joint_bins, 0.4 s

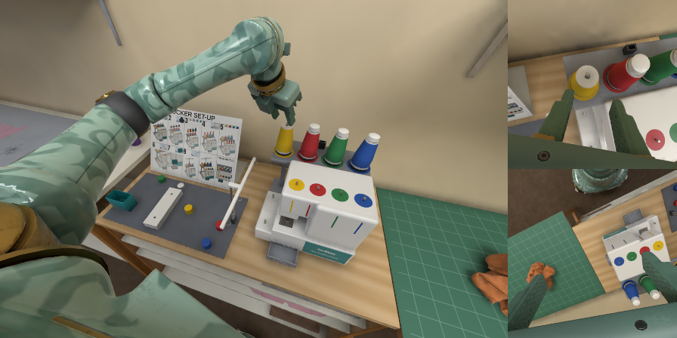R joints 154 29 -96 90 -94 143 -168, 323 -129 644, 0 0 -100, 0 100 0, 110. L joints 85 43 -61 104 102 -110 -103, 565 201 385, 50 -11 -86, -22 -98 0, 42. Torso joints 366. Base. Head 30 45. Camera 127 41 645, 62 35 -70, 50 -87 0

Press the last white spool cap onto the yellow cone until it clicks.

128 128 128 128 128 128 128 255 90 175 134 157 97 158 129 97 128 128 128 128 128 128
